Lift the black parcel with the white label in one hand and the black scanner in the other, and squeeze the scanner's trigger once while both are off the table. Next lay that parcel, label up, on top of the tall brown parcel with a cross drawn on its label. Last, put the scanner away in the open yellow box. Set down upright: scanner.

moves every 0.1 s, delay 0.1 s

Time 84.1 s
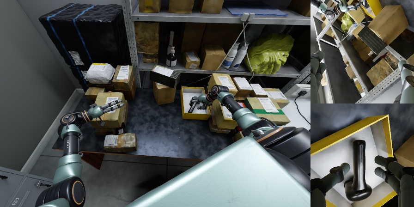C550 R571680395469591527415461535045t500468645i512530647m488530646e597609301 L446636363581506559452565559126t500575646i512426646m488426646e430621255

R497458475500500500500t500475500i500525500m500525500
R496464474t500480500i500522500m500522500
R496473479t500486500
R496482486
R497490493
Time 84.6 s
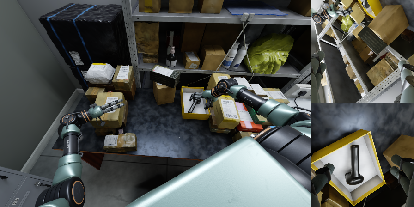C550 R569662385470591527415461535105t500439646i512561647m488561647e616588297 L446635363581506559452565559126t500575646i512426646m488426646e430621256

hold
hold
hold
hold
hold
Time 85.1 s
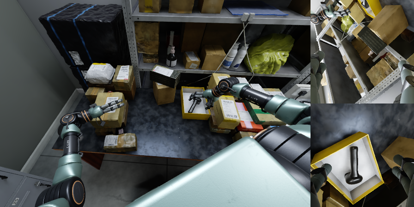C550 R569660383469591527415461535110t500435646i512563647m488563647e618583297 L446636363581506559452565559126t500575646i512426646m488426646e430621255

hold
R500498497
hold
hold
hold
hold
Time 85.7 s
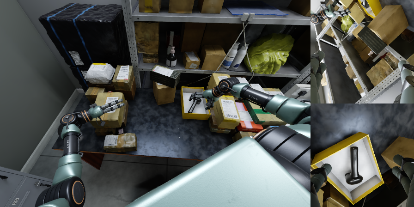C550 R569660383469591527415461535110t500435646i512563647m488563647e618582297 L446636363581506559452565559126t500575646i512426646m488426646e430621255

hold
hold
hold
hold
hold
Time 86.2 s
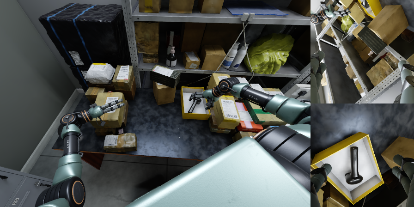C550 R569659383469591527415461535110t500435646i512563647m488563647e618582297 L446636363581506559452565559126t500575646i512426646m488426646e430621255

hold
hold
hold
hold
hold
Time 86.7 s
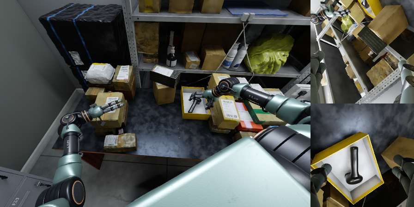C550 R569659383469591527415461535110t500435646i512563647m488563647e618582297 L446636363581506559452565559126t500575646i512426646m488426646e430621255

done
